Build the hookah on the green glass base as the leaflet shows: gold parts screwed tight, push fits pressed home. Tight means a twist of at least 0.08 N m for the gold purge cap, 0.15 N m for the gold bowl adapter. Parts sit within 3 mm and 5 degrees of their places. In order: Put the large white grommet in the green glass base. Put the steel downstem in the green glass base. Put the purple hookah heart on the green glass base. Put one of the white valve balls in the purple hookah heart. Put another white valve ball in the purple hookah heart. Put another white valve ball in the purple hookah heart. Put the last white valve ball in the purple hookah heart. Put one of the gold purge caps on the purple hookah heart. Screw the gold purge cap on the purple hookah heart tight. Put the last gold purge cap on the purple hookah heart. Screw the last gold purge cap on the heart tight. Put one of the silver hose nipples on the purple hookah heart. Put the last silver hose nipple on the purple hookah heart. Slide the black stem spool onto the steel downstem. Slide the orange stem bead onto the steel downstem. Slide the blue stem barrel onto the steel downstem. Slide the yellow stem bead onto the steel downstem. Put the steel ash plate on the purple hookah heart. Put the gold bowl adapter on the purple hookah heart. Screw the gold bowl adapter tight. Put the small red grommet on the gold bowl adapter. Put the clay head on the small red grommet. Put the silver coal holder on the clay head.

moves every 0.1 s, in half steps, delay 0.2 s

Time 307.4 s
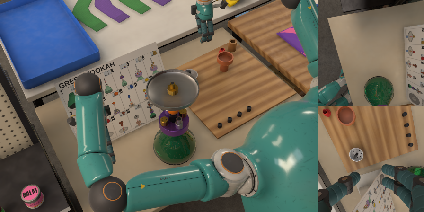C549 R529731535500600500528500404034t500474646i512525647m488525647e603686526 L443740424500600499469501595126t500602626i512400630m488397628e461701355

R535562583
R536566581e519528517
R534568577
R533570576
R535574575
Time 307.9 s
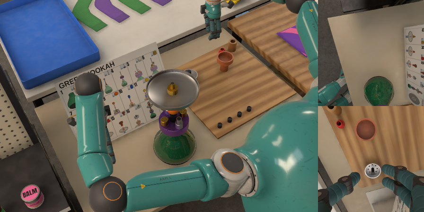C549 R539749558499600500528500404034t500474646i512525647m488525647e609696531 L443740424500600499469501595126t500602626i512400630m488397628e461701355

R534576570
R533580568
R534582566
R534584561
R530580554
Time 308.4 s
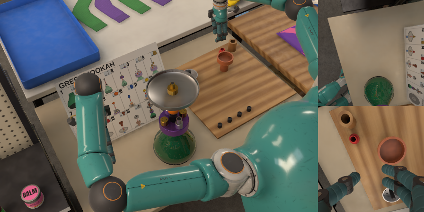C549 R550772579499600499528500404034t500474646i512525647m488525647e610708535 L443740424500600499469501595126t500602626i512400630m488397628e461701355

R526574547502500499500
R520554532
R512532518
R505514509
hold
